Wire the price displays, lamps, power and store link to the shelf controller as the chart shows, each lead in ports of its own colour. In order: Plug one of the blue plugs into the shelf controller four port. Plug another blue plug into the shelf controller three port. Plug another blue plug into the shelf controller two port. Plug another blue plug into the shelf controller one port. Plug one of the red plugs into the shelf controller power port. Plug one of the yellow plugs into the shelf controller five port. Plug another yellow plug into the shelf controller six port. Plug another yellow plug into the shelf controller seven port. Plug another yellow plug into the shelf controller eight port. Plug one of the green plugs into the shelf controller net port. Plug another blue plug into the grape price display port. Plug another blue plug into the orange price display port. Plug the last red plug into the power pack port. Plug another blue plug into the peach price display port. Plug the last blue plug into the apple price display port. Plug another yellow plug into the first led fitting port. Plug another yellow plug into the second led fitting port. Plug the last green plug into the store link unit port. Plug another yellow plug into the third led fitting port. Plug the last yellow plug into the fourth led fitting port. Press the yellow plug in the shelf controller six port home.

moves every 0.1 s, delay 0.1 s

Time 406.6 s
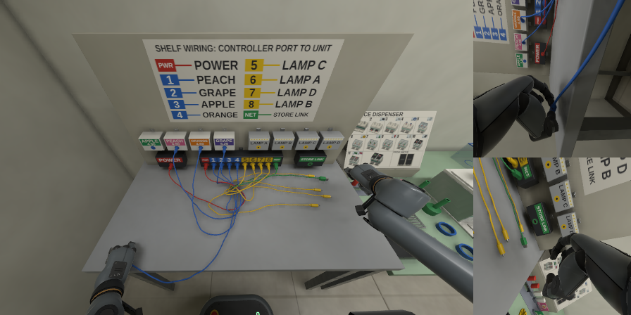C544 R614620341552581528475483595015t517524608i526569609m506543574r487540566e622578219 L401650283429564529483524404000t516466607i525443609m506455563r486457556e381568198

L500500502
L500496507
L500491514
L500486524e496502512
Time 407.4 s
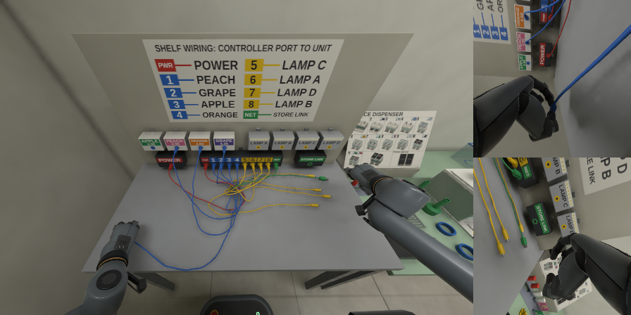C544 R614620341552581528475483595015t517524608i526569609m506543574r487540566e622578219 L400641299429564528483523404000t517466607i525443609m506455563r486457556e379570203

L500479535497503500500t502491496i499511493e494500521
L501480533494505500500t503489495i499513491e492493524
L502482531490506499500t502491496i499511493e490486525
L502483528486509498500t503489495i499513491
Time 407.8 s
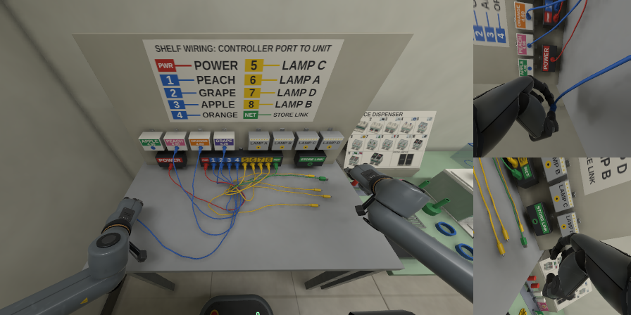C544 R614620341552581528475483595015t517524608i526569609m506543574r487540566e622578219 L400632315431567527478516404000t516466607i525443609m506455563r486457556e376570212

L502484526483511499500t503487494i499514490
L503485524482513499500t504485493i499516489
L503486523482514498500t504483492i499518487
L503487522484515498500t505481490i499519485
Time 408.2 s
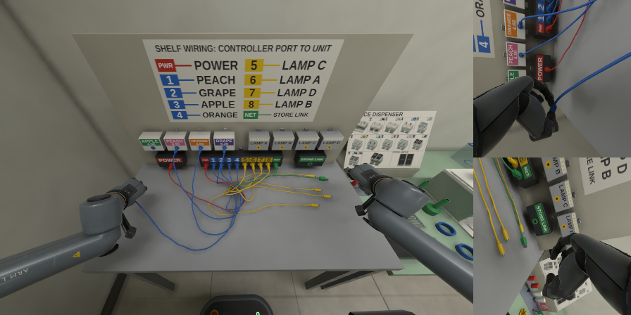C544 R614620341552581528475483595015t517524608i526569609m506543574r487540566e622578219 L401626327437574521461492408000t516466607i525443609m506455563r486457556e372558225

L503487522487516498500
L503487521491516499500t505480490i499521485
L502487520494517499500
L502488519498519500500
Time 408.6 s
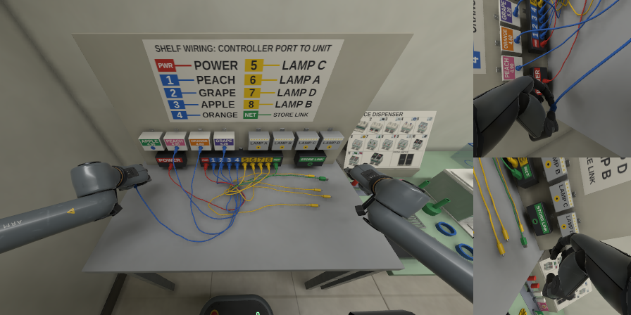C544 R614620341552581528475483595015t517524608i526569609m506543574r487540566e622578219 L403620336443579522440478423000t516466607i525443610m506455563r486457556e372547234

L502488519502520500500
L502489519505520500500
L502490518508521500500
L502490517511522500500
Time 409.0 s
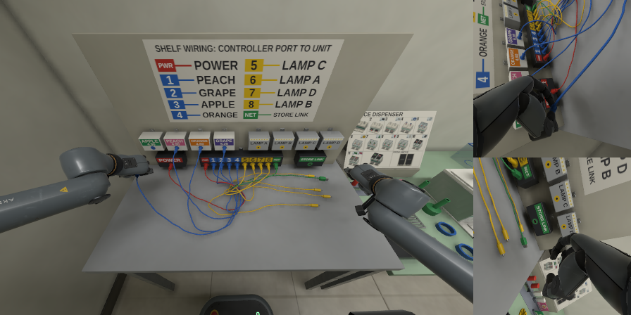C544 R614620341552581528475483595015t517524608i526569609m506543574r487540566e622578219 L404615346453578542419481444000t515466608i525443610m506455563r486457556e373543237

L501491517512521499500
L501493516511519499500
L500494516510516499500
L499497519508513499500t505484492i499517487
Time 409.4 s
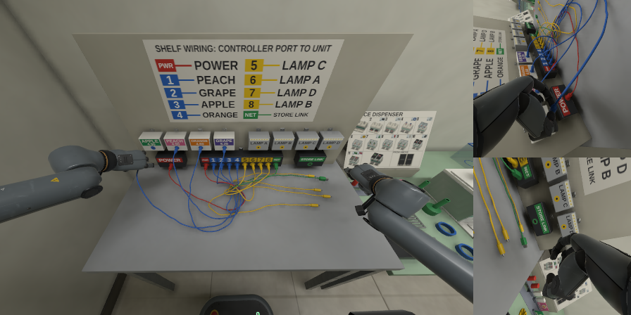C544 R614620341552581528475483595015t517524608i526569609m506543574r487540566e622578219 L405611354470568567406489469000t515465608i525443610m506455563r486457556e373540237

L500502521506511500500t505489495i499513491m500499499r500499499
L502506523504508500500t504491496i499511492
L501509525502504500500e500528517
L500509521m500500501r500500501
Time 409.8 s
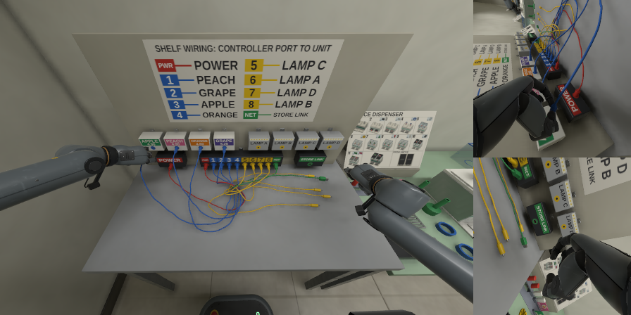C544 R614620341552581528475483595015t517524608i526569609m506543574r487540566e622578219 L406612365480562576402492481001t517466608i525443610m506454562r486457555e373547242

L500506514t503489496i499512492m500501501
L500503507500500500500t503491496i499511492
L500501502
L500500500
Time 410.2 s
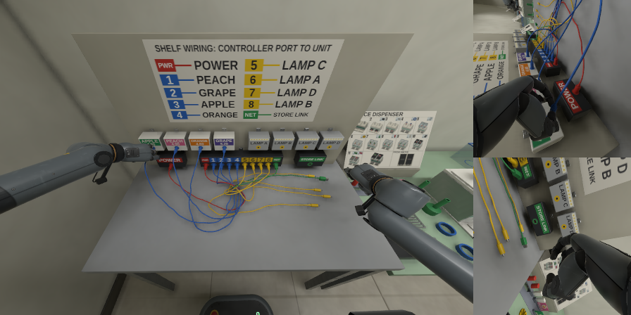C544 R614620341552581528475483595015t517524608i526569609m506543574r487540566e622578219 L405615370481562576402492482000t517466608i525444610m506455563r486457556e373554248

Lt502490496i499511493
hold
hold
hold
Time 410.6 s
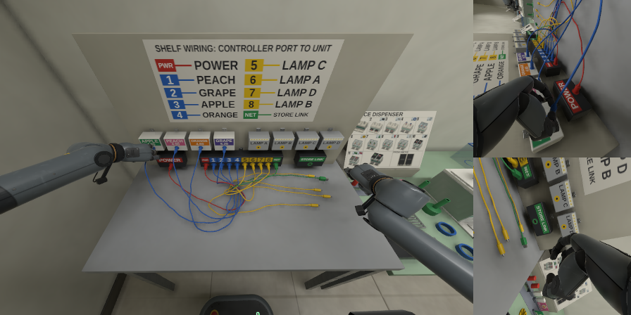C544 R614620341552581528475483595015t517524608i526569609m506543574r487540566e622578219 L405615370481562576402492482000t517466608i525444609m506455563r486457556e373554248

hold
L501500500e500511497
Le501524496
L500500500e502529495
Le504533495
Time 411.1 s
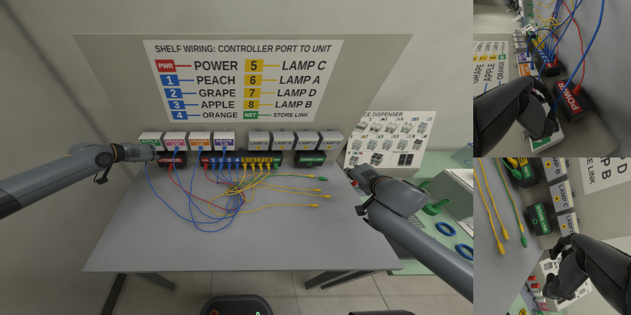C544 R614620341552581528475483595015t517524608i526569609m506543574r487540566e622578219 L406615370481562576402492482000t517466608i525444609m506455563r486457556e373560247

Le506535495
L501499501e509537496
Le512539497
L500500500501501500500e516540498
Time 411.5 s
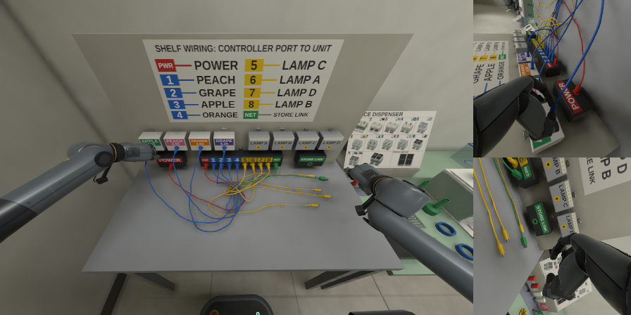C544 R614620341552581528475483595015t517524608i526569609m506543574r487540566e622578219 L405615370481562576402492482000t517466608i525444609m506455563r486457556e376575244

Le519539500
L500499501e522538503
Lt502489495i499512492e526537506
L501499501500499501500e529535507
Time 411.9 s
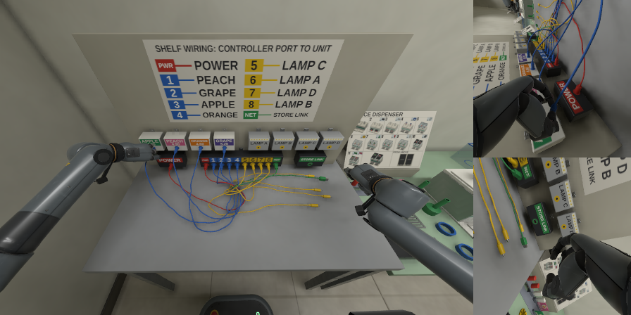C544 R614620341552581528475483595015t517524608i526569609m506543574r487540566e622578219 L405615370482562576402492483000t517466608i525444609m506455563r486457556e384592245

Lt502490496i499511493e527529508
L500499500t503487494i499513490
Li499513491
Lt502490496i499511493
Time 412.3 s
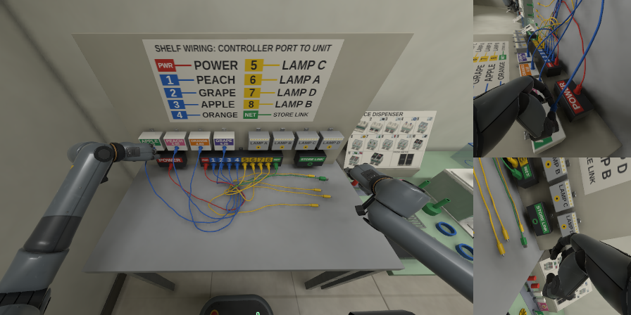C544 R614620341552581528475483595015t517524608i526569609m506543574r487540566e622578219 L406615370481562576402492482000t517466608i525444609m506455563r486457556e394603247

hold
hold
L500500504497501500500
L499500508494501500500
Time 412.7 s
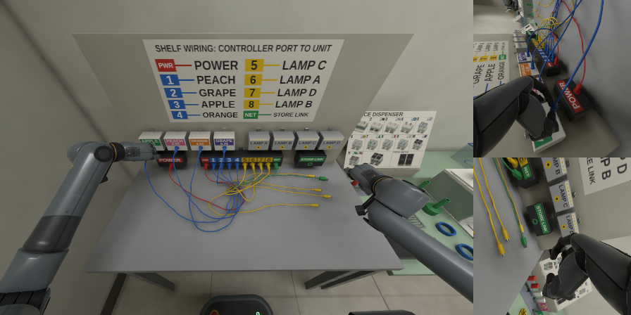C544 R614620341552581528475483595015t517524608i526569609m506543574r487540566e622578219 L405615370480562576402492482000t516466608i525444610m506455563r486457556e394603247

L499500508
L499500506
L500499505
L500500504
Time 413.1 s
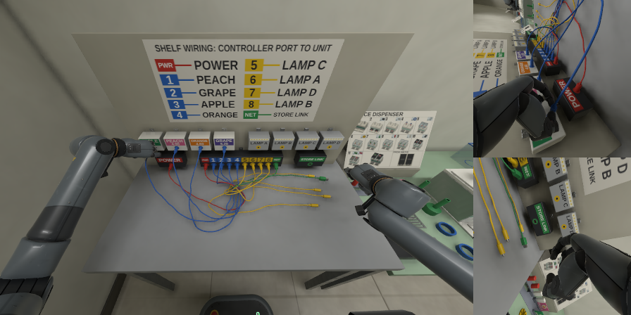C544 R614620341552581528475483595015t517524608i526569609m506543574r487540566e622578219 L405615373481566573402491483000t516466608i525444610m506455563r486457556e393601252

L500500505
L501500505
Li499512492
Lt503487494i499514490
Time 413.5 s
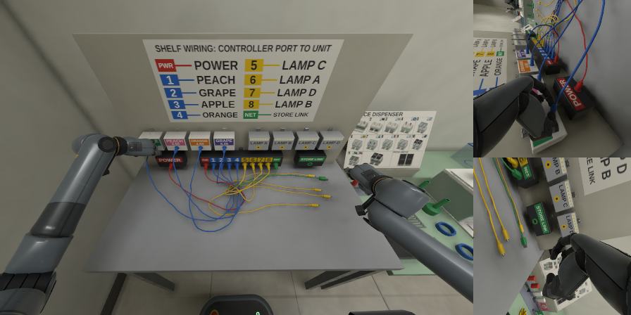C544 R614620341552581528475483595015t517524608i526569609m506543574r487540566e622578219 L405615375481566573402491483000t516466608i525444609m506455563r486457556e394601254

Lt503485493i499515489
Lt504483492i499517488
Lt504481490i499519486
Lt504479489i498520484
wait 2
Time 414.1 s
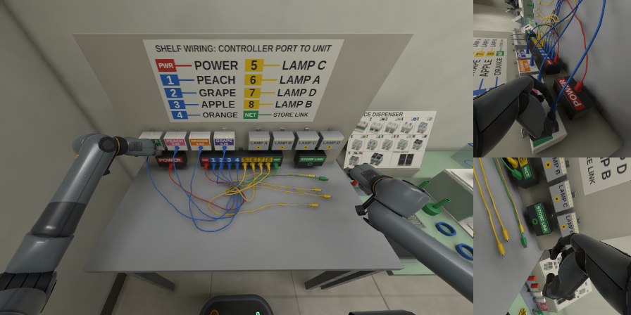C544 R614620341552581528475483595015t517524608i526569609m506543574r487540566e622578220 L405615375481566573402491483000t516466608i525444609m506455563r486457556e394601254

L500500502
L500500503502501500500
L500500504505502500500
L500501506506502500500
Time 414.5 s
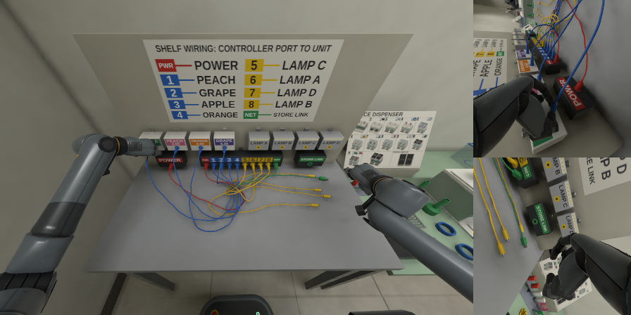C544 R614620341552581528475483595015t517524608i526569609m506543574r487540566e622578220 L405615375481566573402491483000t516466608i525444609m506455563r486457556e394601254

L500500507505502499500
L500499508504501499500
L499499510
L499500510
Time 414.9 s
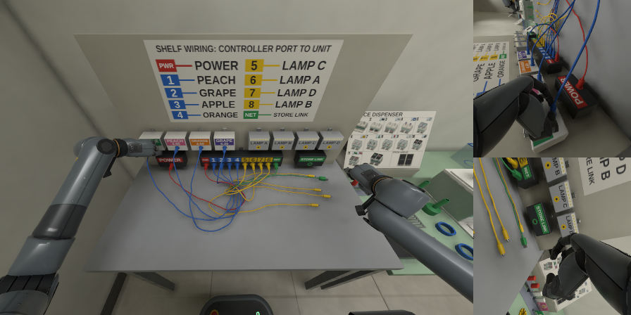C544 R614620341552581528475483595015t517524608i526569609m506543574r487540566e622578220 L405615377484560578401493485000t516466608i525444609m506455563r486457556e395602254

hold
L499500507
hold
hold
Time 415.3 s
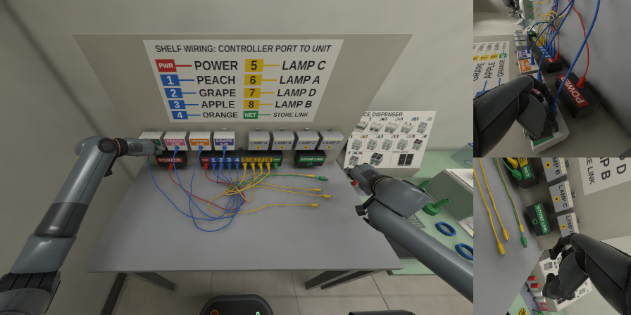C544 R614620341552581528475483595015t517524608i526569609m506543574r487540566e622578220 L405615378484560579401493485000t516466608i525444609m506455563r486457556e395602255

hold
L500500503
L501501500e503504498
L501501499
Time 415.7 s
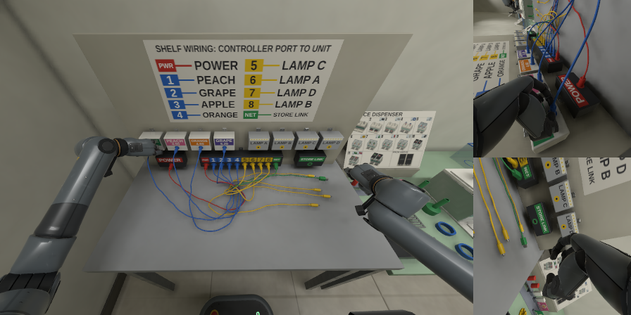C544 R614620341552581528475483595015t517524608i526569609m506543574r487540566e622578220 L405615378484559579401493485000t516466608i525444609m506455563r486457556e395602254

L501501498
hold
R500500500 L501501498
hold
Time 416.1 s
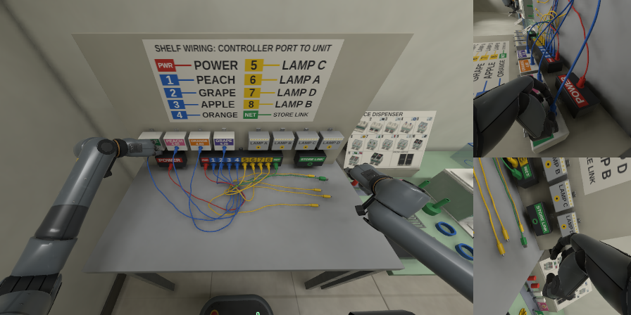C544 R614620341552581528475483595015t517524608i526569609m506543574r487540566e622578219 L405615377484559579401493485000t515466608i525444609m506455563r486457556e396603253

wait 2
L501501499t503489495i499511493
L501501500t501500500i500501500
Lt500501500i500499500
R499500501500501500500 Lt500502500i500498500
R496502503500504501500 L501498498t500502500i500497500
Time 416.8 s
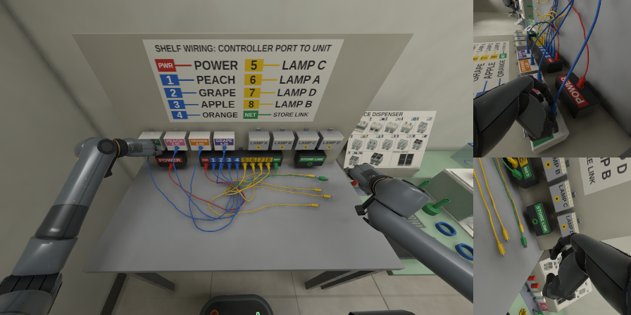C544 R614620341552581528475483595015t517524608i526569609m506543574r487540566e622578220 L405615377484559579401493485002t515467608i525443610m506455563r486457556e396603254

R492504506500508501500 L502495496t500503500i500497500
R484508510500514503500 L503490491t501508500i501491500m500501504r500502504
R477510515500520504500 L504486486i501491500m500500506r500501505
R474511517500522504500 L504480481t502505500m500499507r500501505
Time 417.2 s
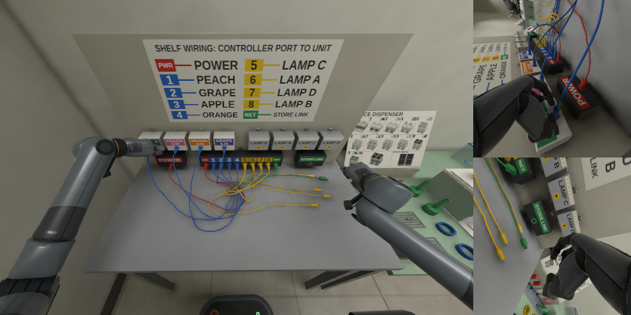C544 R610622343553582521488483598015t517524608i526569609m506543574r487540566e621585226 L406613375484559579401493485008t515472608i525438609m506456564r486457557e395603252

R473511518500523504500 L503475477m500500506r500501505
R473511517500523505500 L502476470500498499500t501500500m500501505r500501505
R474510516501521504500 L500481467500494498500m500501504r500501504
R481508512500515503500 L497493472499487495500
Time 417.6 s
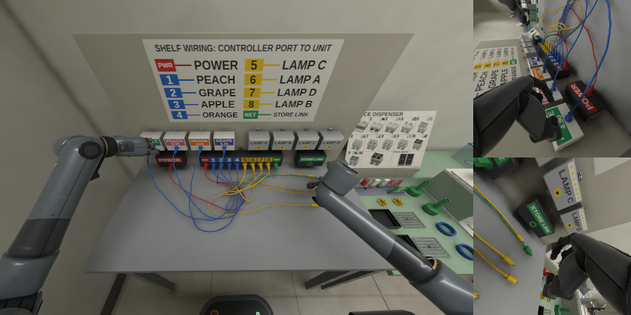C544 R598627350551586503524483596015t517524608i526569609m506543574r487540566e611600246 L408603364483559579402493484016t517476608i526432609m506456573r487459564e392602244

R488505507500510502500 L495506479498481493500e513516475
R494503503 L493512483498478492500e519519477
L492514484499477492500e522519479
R501500500500500500500 L492514485499477492500e526519482
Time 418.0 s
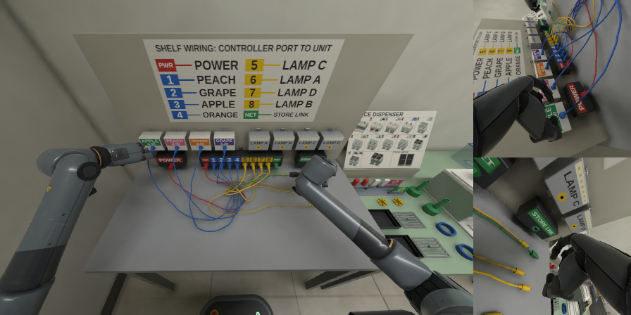C544 R592630353548587495540483590015t517524608i526569609m506543574r487540566e603606256 L406603355471562573407500463016t517476608i526432609m506456575r487460566e397608233

L492514485499477491500
L491515485498476491500
L490516486498476492500
L491515486498476492500
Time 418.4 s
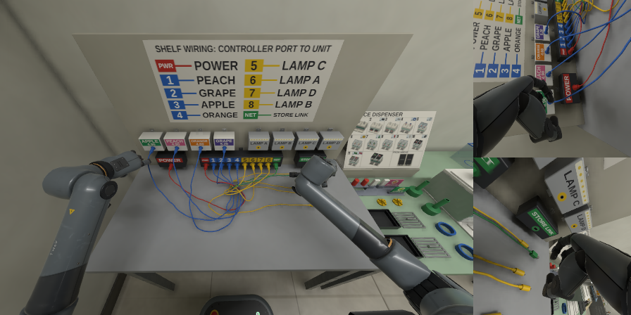C544 R591630353549587495540483590015t517524608i526569609m506543574r487540566e602606257 L401610347456569558427511433016t517476608i526432609m506456575r487460566e409617226

L491514486498476492500
L491515486498477492500
L490514487499479493500
L492511490499483495500e517505500
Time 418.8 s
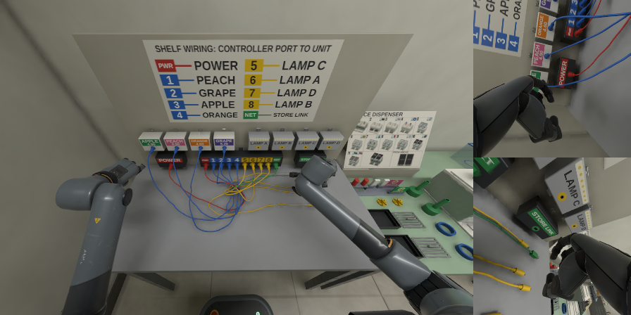C544 R591630353549587495540483590015t517524608i526569609m506543574r487540566e602606256 L396618339448577536462516409016t517476608i526432609m506456575r487460566e423622224

L496508494499489497500e502501499
L498504497499495498500e496499498
hold
hold
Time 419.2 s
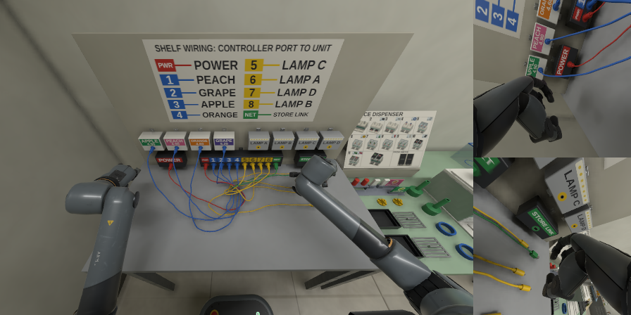C544 R591630353549587495540483590015t517524608i526569609m506543574r487540566e603606256 L394621335447581525480517403016t517476608i526432609m506456575r487460566e427623223

hold
hold
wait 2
R500506501498500497500
R499515502496499493500
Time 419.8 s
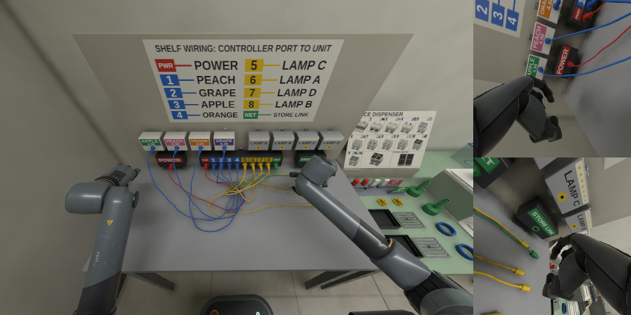C544 R591630353549587495540483590015t517524608i526569609m506543574r487540566e603606256 L394621335447581525480517403016t517476608i526432609m506456575r487460566e427623223

R499527503492499487500
R499536505490498483500
R499537505490498484500
R499533503492499486500
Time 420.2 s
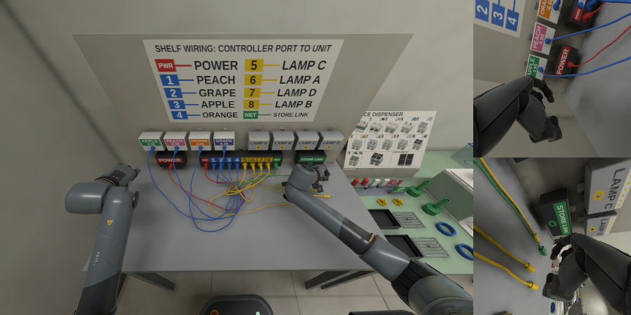C544 R592643355566573486535487593015t517524608i526569609m506543574r487540566e599606261 L394621335447581525480517403016t517476608i526432609m506456575r487460566e427623223

R499527501495499491500e492502510
R500520500498499496500
R501513500
R500508500
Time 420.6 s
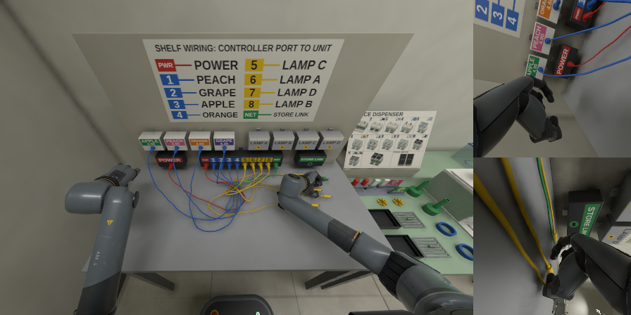C544 R592652355575564482532489594015t517524608i526569609m506543574r487540566e595607266 L394621335447581525480517403016t517476608i526432609m506456575r487460566e427623223

hold
hold
hold
hold
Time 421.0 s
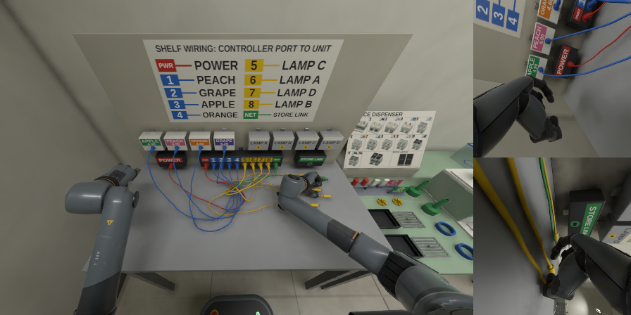C544 R592653356575564482532488594015t517524608i526569608m506543574r487540566e595608266 L394621335447581525480517403016t517476608i526432609m506456575r487460566e427623224

hold
R499505500t501499500
Ri500500501 L500500501
hold
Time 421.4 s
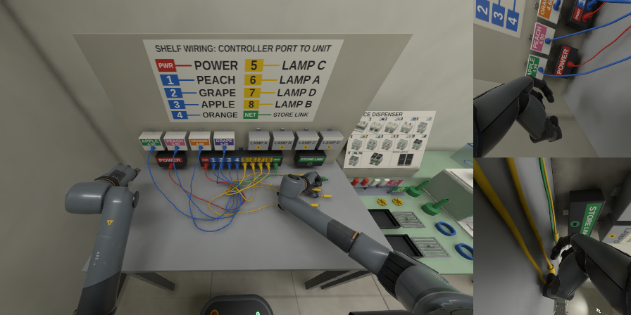C544 R592653356575564482533488594015t517524608i526568608m506543574r487540566e595608266 L394621335447581525480517403016t517476608i526432609m506456575r487460566e427623224

hold
Rt500505500i499496501
hold
Ri499495500
R500505498498500500500i499495500
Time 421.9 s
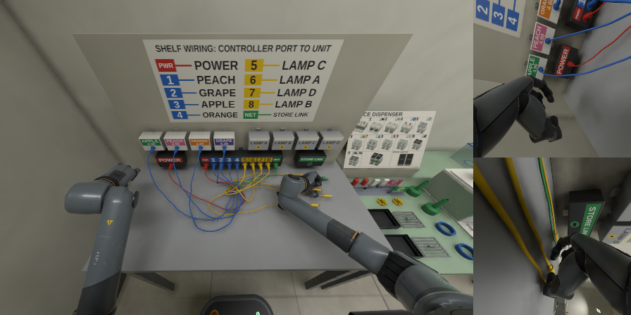C544 R592653356575564483532487594012t517527608i526567609m506543574r487540566e595608267 L394621335447581525480517403016t517476608i526432609m506456575r487460566e427623224

R500505498t500502500i499495500
Ri499495500
Rt500502500i499495500
Rt500502500i499495500
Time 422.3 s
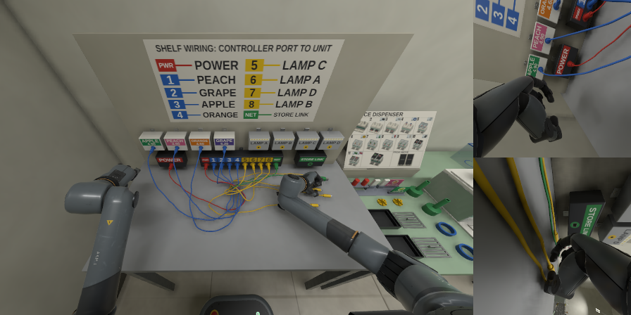C544 R592653356575564482533488594007t517529608i525563609m506543574r487540566e595608267 L394621335447581525480517403016t517476608i526432609m506456575r487460566e427623223

Rt500503500i499496500
Ri499496501
Rt500503500i499496501
Rt501501500i500498501
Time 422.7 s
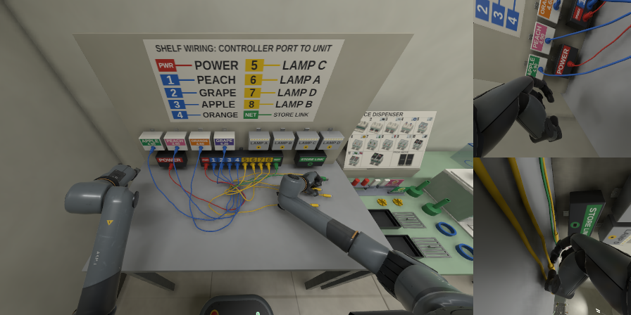C544 R592653356575564482532488594002t517532608i525558608m506543574r487540566e595608267 L394621335447581525480517403016t517476608i526432609m506456575r487460566e427623223

Rt501507497i499493497m500500499r500500499
Rt503516492i499486492m500500497r500500497
Rt504521488i499481487
Rm500500497r500500497
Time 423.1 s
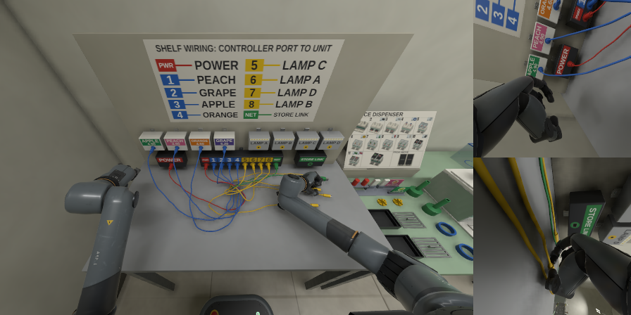C544 R592653356575564482532488594000t517534607i525557608m506543574r487540566e595608267 L394621335447581525480517403016t517476608i526432609m506456575r487460566e427623223

R501503498m500500497r500500497
R501500498m500500497r500500497
R501496498m500500497r500500497
R501491499
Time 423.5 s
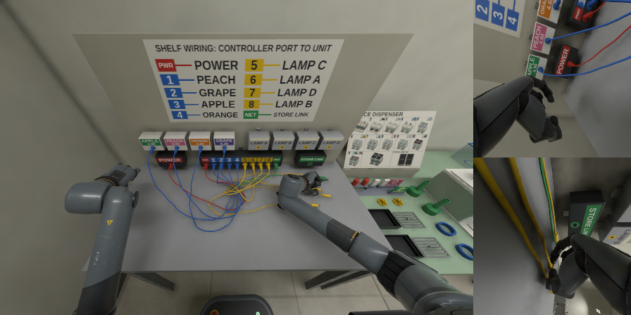C544 R592653355575564482532489594000t516534607i525557609m506544569r487540561e595608266 L394621335447581525480517403016t517476608i526432609m506456575r487460566e427623223

R500490500t504517491i499483489m500500497r500501497
Rt503513494i499487493m500500497
Rt503510495i499490494m500500497r500501498 L500500500
Rm500501498r500501499
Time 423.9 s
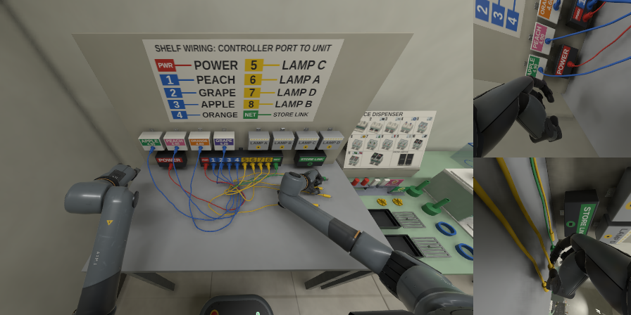C544 R592650355575564482532489594000t515534608i525557610m506544566r487541557e595607266 L394621335447581525480517403016t517476608i526432609m506456575r487460566e426623223

Rr500502499
hold
hold
R500493500
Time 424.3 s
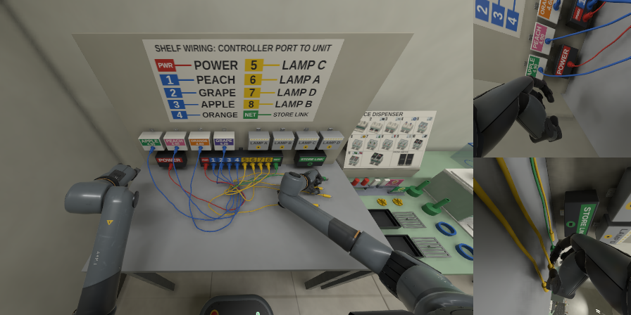C544 R592650355575564482532489594000t515534608i525557610m506545564r486543556e595607266 L394621335447581525480517403016t517476608i526432609m506456575r487460566e426623223

R500484500
R499473500500499500500
R497465499500498500500
R491465500499494500500
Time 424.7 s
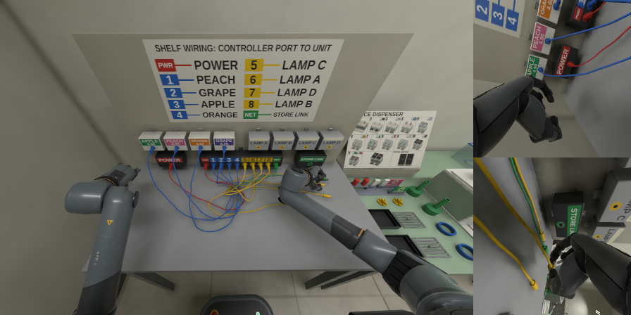C544 R592643355575564482532489594000t515534608i525557610m506545564r486543556e597606266 L394621335447581525480517403016t517476608i526432609m506456575r487460566e426623223

R485470500499489499500e510490501
R477476501498483498500
R471482501498479498500
R467487500498476498500t503511495i499489493
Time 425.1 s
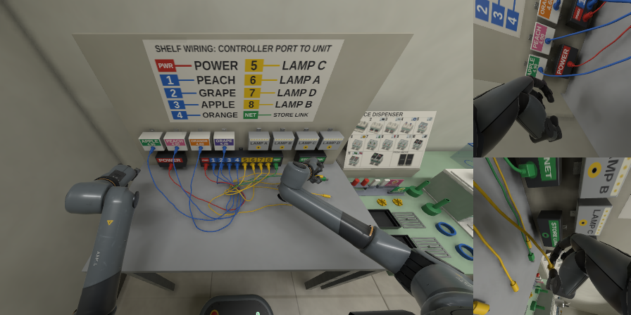C544 R585630356578563494515491598000t515534608i525557610m506545564r486543556e601603266 L394621335447581525480517403016t517476608i526432609m506456575r487460566e427623223

R465488500498475498500t504513494i499487492
R465488501497474498500t504515492i499485490
R465489502497474498500t505517491i499484489e512488500
R465489502498474498500t505519489i499482487e512486501
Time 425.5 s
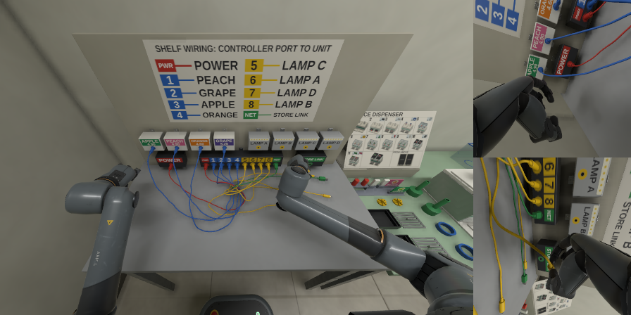C544 R568623357576560525472495596000t515534608i525557610m506545564r486543556e605599264 L394621335447581525480517403016t517476608i526432609m506456575r487460566e427623223

R466488502498474498500t505521488i498480485
R466488501497474498500
R466488501497474499500
R466488502498474499500
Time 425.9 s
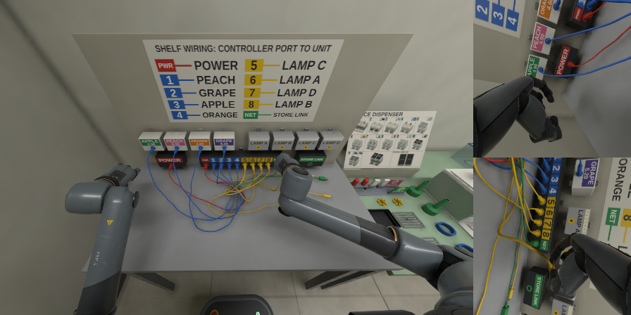C544 R552618358563559551437500578000t514535607i525557610m506545564r486543556e610593265 L394621335447581525480517403016t517476608i526432609m506456575r487460566e427623223

R467488503498473499500
R467488503497473498500
R468488503497474498500
R470490506497476499500
